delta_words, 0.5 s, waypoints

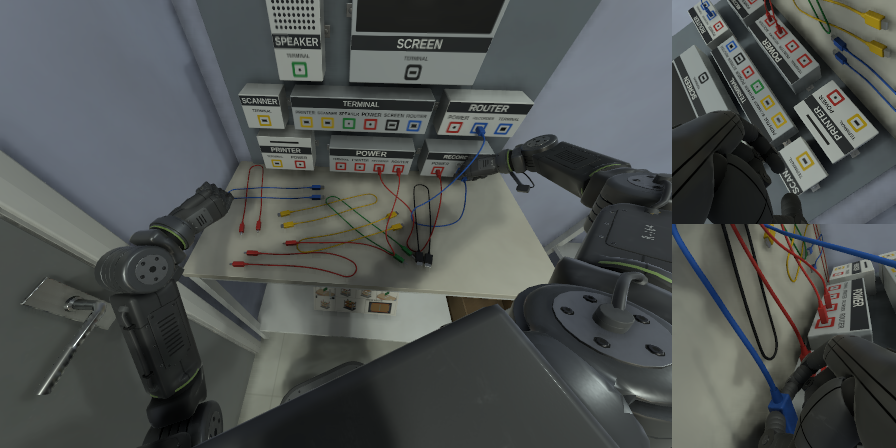R 408 484 562, 1 85 52, -100 -3 6, 4, tips 16 27 91, 15 50 92, 6 38 53, -8 36 47, -18 35 43. L -272 338 343, -42 17 89, -91 0 -42, 10, tips 14 -23 90, 14 -56 91, 6 -36 62, -8 -33 55, -18 -33 50. Base. Head -22 52. Camera 1394, 0 79 61, 100 0 0

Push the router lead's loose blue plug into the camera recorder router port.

R right 5 away 4 close 4t503526480i506476479m500500499r500500500l500501499 L right 0 open 1t500500500i500500500m500500500r500500500l501500499 B500500500
